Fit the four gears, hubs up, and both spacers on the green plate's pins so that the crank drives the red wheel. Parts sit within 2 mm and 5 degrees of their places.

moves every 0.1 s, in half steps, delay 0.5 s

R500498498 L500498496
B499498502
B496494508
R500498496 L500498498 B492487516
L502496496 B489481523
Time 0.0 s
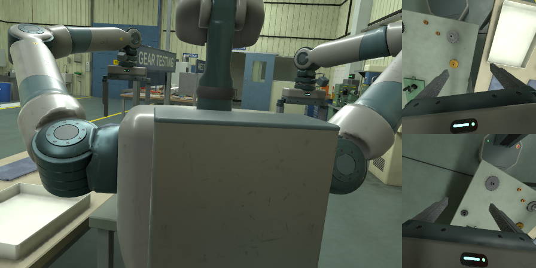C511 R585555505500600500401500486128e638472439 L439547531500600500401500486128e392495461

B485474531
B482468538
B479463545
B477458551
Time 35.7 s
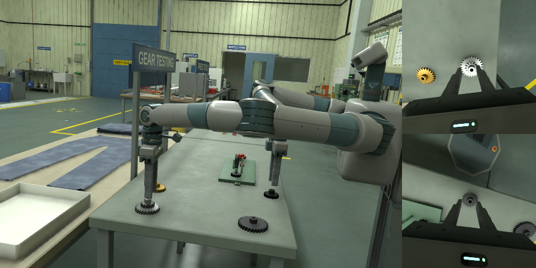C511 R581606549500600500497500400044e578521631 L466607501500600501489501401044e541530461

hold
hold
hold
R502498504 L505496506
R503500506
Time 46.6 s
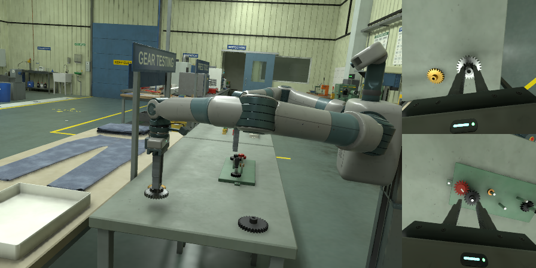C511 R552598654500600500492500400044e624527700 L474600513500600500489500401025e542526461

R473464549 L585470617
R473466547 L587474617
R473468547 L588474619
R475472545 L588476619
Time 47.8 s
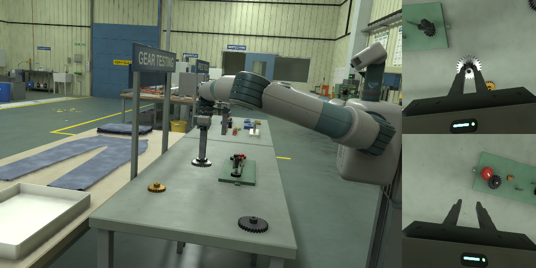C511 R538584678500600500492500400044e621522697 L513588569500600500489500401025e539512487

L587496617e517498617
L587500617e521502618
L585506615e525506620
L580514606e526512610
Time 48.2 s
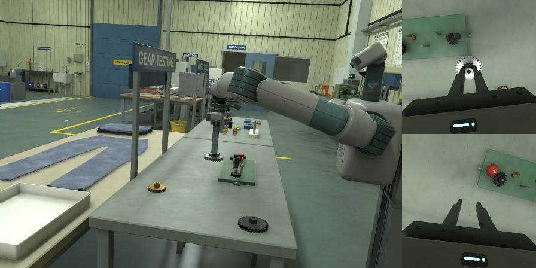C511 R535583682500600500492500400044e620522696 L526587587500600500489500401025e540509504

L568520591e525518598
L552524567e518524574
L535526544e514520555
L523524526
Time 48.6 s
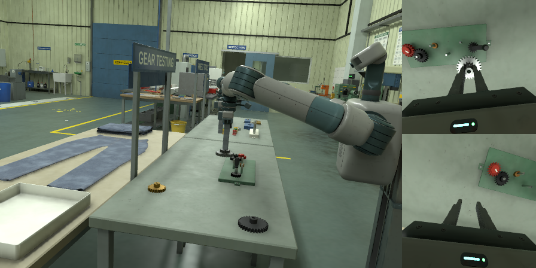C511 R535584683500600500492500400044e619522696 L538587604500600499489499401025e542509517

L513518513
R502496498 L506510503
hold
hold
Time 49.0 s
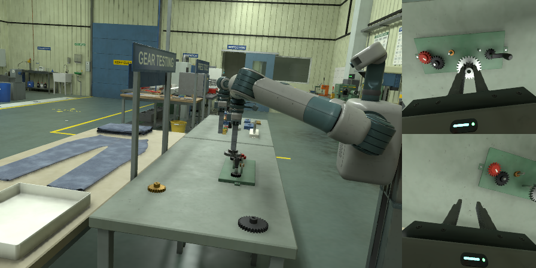C511 R535584683500600500492500400044e619522696 L548592619500600500489500401025e546511535

hold
hold
hold
hold
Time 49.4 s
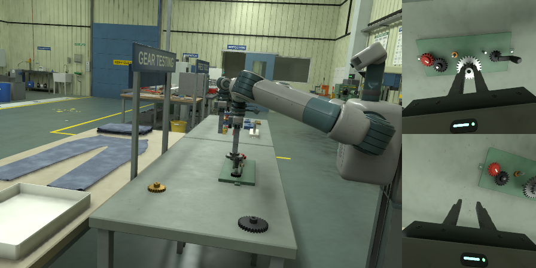C511 R535584683500600500492500400044e619522696 L550595621500600500489500401025e547513537

R502496496 L502494496
R501496494 L501494494
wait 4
L504500498500502500500
L506506497
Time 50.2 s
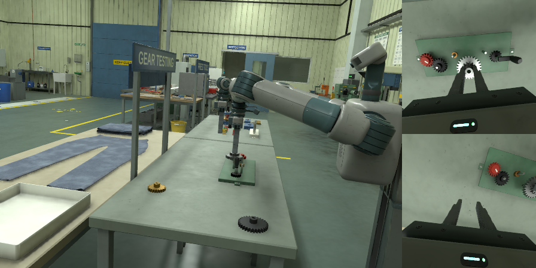C511 R535584683500600500492500400044e619522696 L550595621500600500489500401025e547513536

L506514497
L504518498
L502524498
L502528498
L502532496
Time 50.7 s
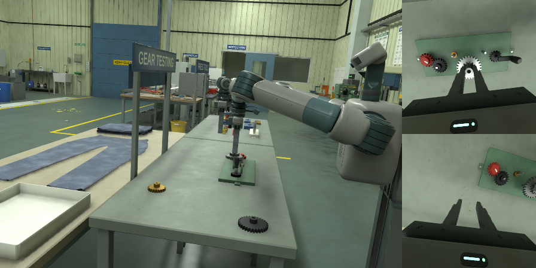C511 R535583683500600500492500400044e619522696 L550595621500600500489500401025e547513536

L502532496
L502528498
L502524498
L502518498
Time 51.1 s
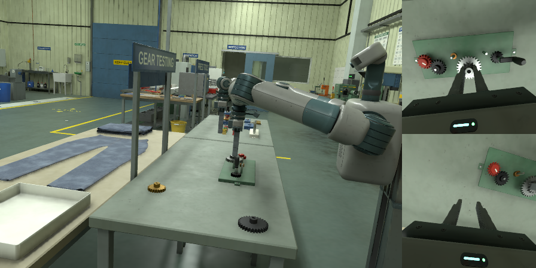C511 R535583683500600500492500400044e619522696 L550600621500600500488500401025e546516537

L502514498
L502510496
L502506496
L502502496
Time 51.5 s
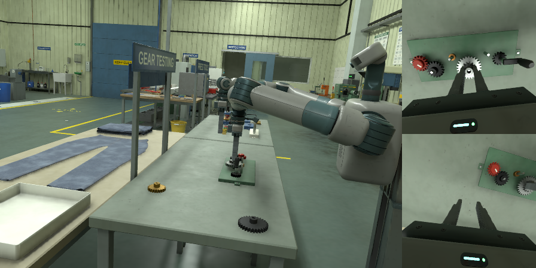C511 R535584683500600500492500400044e619522696 L550605621500600500488500401025e545519537

hold
L502496498
hold
hold
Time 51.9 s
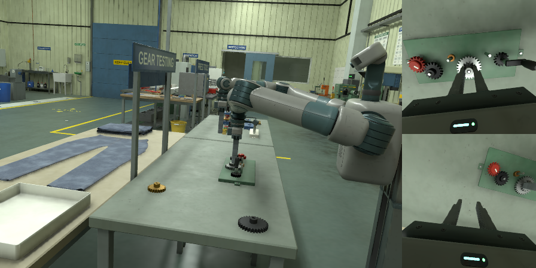C511 R535583683500600500492500400044e619522696 L550608621500600500488500401025e545520538

L502500498500500500519
hold
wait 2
L502488498
L502468496
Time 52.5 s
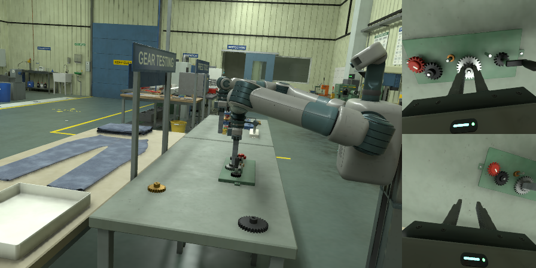C511 R535583683500600500492500400044e619522696 L550608621500600500488500401026e545521538

L493452489
L477446474
L451452453
L424462430e480484432
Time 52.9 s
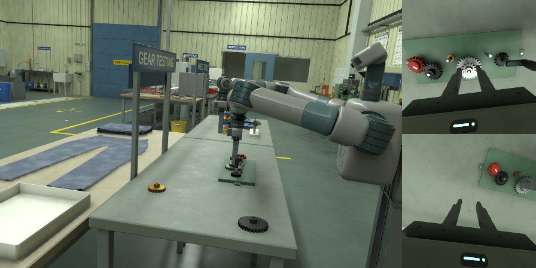C511 R535584683500600500492500400044e619522696 L550609621500600500488500401044e545521538

L406476410500498500500
L395486401
L390494397
L390500397500498500500
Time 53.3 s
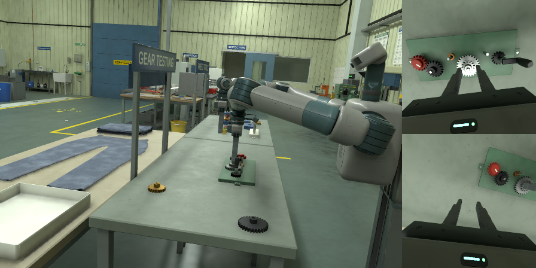C511 R535583683500600500492500400044e619522696 L548602619500600500488500401044e544517534

L390504395
L388506396
L388508396500498502500e488518429
L388510396500496502500
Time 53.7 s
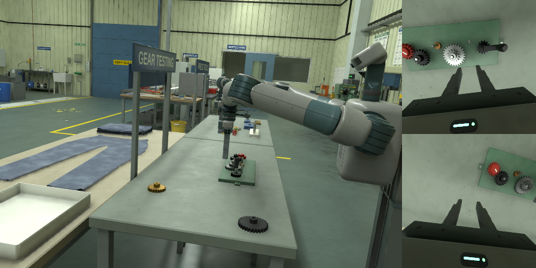C511 R535583683500600500492500400044e619522696 L533599606500600500489500401044e540516520

L390510395
L390510395
L390512395
L390514397498498500500
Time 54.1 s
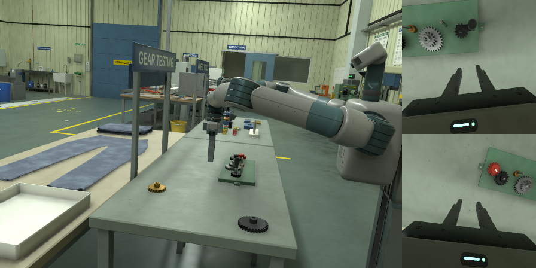C511 R535583683500600500492500400044e619522696 L516599590501600500490500401044e538519507

L395516401
L399514406
L408514414500498502500
L419512420
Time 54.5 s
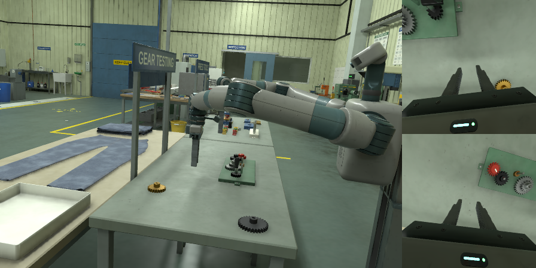C511 R535583683500600500492500400044e619522696 L498601574500600501491501400044e536522497

L432510433
L446510448
L462508464
L475506475
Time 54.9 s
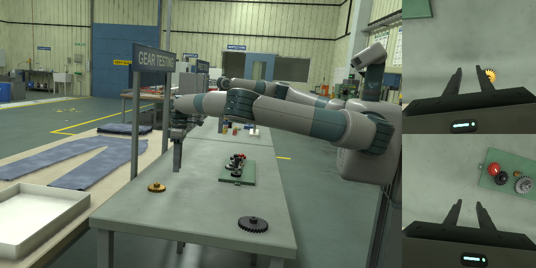C511 R535583683500600500492500400044e619522696 L481604559501600500492500400044e536527494

L486504483
hold
hold
hold
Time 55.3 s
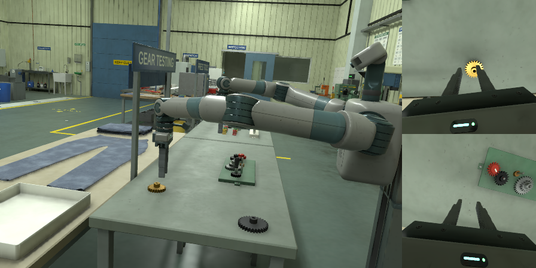C511 R535583682500600500492500400044e619522696 L470606549501600501493501400044e535531494

hold
hold
hold
L504498500
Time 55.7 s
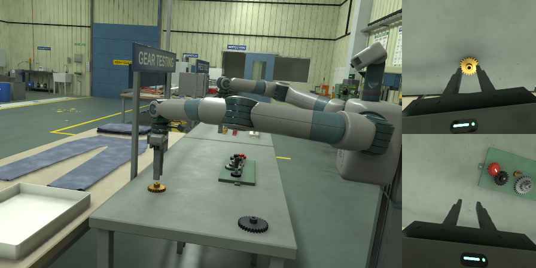C511 R535583683500600500492500400044e619522696 L467607547500600500493500400044e535532494

hold
hold
L502498500
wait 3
L504512500
L502526498
L502538498
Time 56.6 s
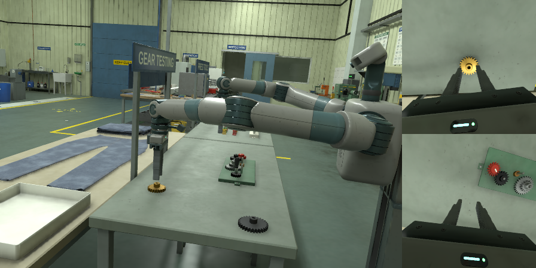C511 R535583683500600500492500400044e619522696 L467607547500600500493500400044e535532495

L502542498e496524519
L502536498
L504530500
L504518500
hold
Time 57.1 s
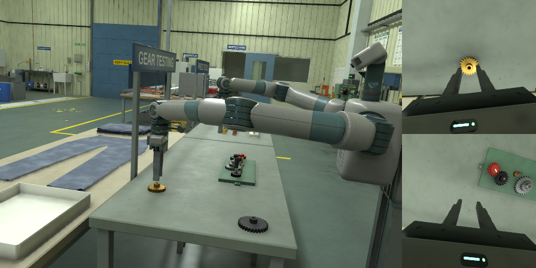C511 R535583683500600500492500400044e619522696 L467609547500600500493500400044e535534495

hold
hold
hold
L502498498500500500460
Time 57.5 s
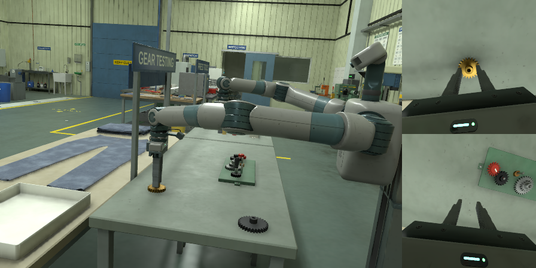C511 R535583683500600500492500400044e619522696 L467615547500600500493500400044e535536495

L502498498500500500460
L504498498500500500460
L504498500500500500490
L504494500500500500490
L504486500500500500490
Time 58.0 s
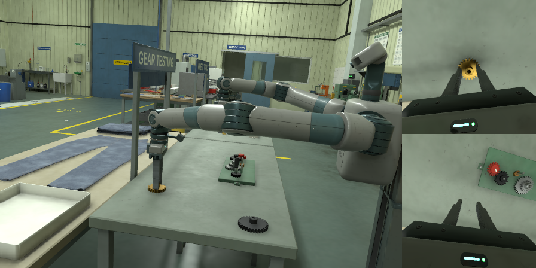C511 R535583683500600500492500400044e619522696 L467616547500600500493500400044e535536495

L509472505
L518456518
L536444534
L554438550500502500500
L569438563
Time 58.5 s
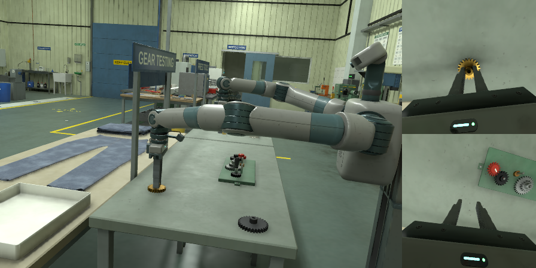C511 R535583683500600500492500400044e619522696 L467616547500600500493500400024e535536496

L580444570
L589448573500502500500
L597452576500504500500
L603452577e506462521
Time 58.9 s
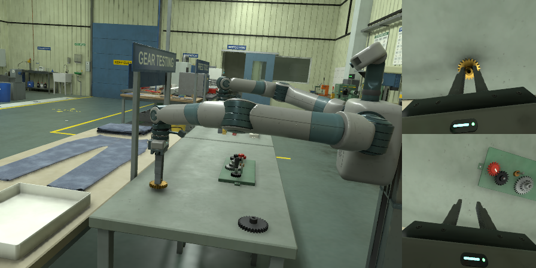C511 R535583683500600500492500400044e619522696 L470610550500600500493500400024e535531495

L611454578500504498500e509458527
L615456580500504498500
L619460577500504498500
L621462575502504500500
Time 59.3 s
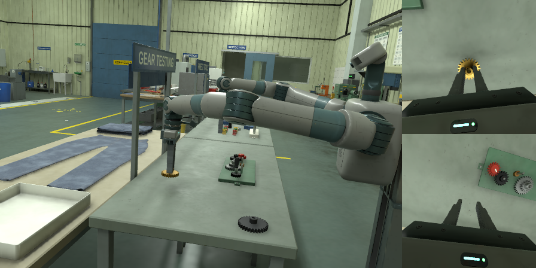C511 R535583683500600500492500400044e619522696 L482602561500600500491500400024e536524495

L625466575502504500500
L625468573502504500500
L628472570500504498500
L630478568500504498500e514470557
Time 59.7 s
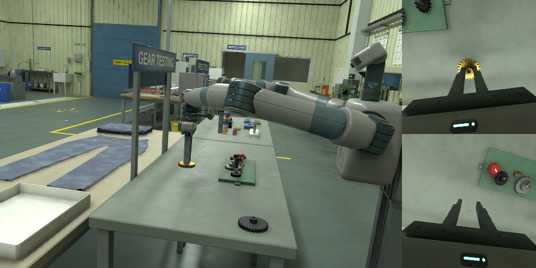C511 R535583683500600500492500400044e619522696 L499595574500600499489499401024e537517499

L632482566500504498500
L632492562500504500500
L633502558500504500500
L626514548502504500500
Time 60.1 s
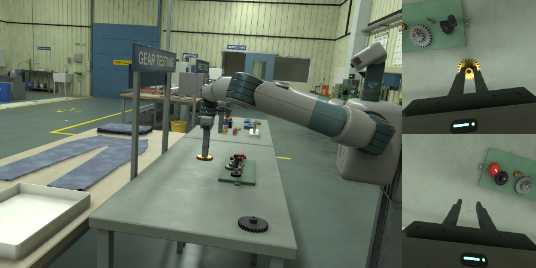C511 R535583683500600500492500400044e619522696 L518591586499600500487500401024e539513505

L611528538
L587536527
L560538516500502498500
L535532506e501516524
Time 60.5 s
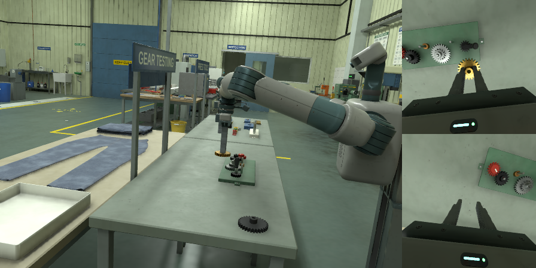C511 R535583683500600500492500400044e619522696 L538589597500600499485499401024e542508514

L518526502e500514514
L508516499e499510508
L504508498
hold
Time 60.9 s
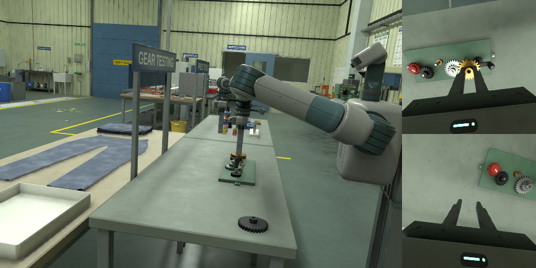C511 R535583683500600500492500400044e619522696 L555594604500600500484500401024e543509521

hold
hold
hold
hold
